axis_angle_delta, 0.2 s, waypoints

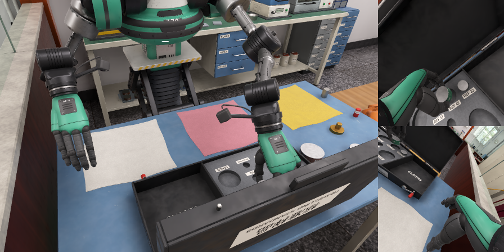R 410 -347 128, 0 1 -100, 100 0 0, 96, tips 15 -12 123, 21 106 124, 4 106 125, -13 107 122, -28 104 102. L 664 18 84, 1 0 -100, -100 6 -1, 36, tips 15 -21 124, 23 -71 125, 6 -71 125, -10 -43 56, -22 -42 51. Base. Camera 925 -301 546, -72 33 -61, 41 91 1

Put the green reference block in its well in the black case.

right position: 0.0 0.0 0.0; thumb: 0.0 0.0 0.0
left position: 0.2 -0.2 -1.3; rotation: -0.37 -0.89 0.26 0.3; gripper: 2.1; thumb: 0.1 -1.5 -0.3; index: -0.1 0.7 -0.2; middle: 0.1 0.7 -0.2; ring: 0.0 0.0 0.0; little: 0.1 0.1 0.0
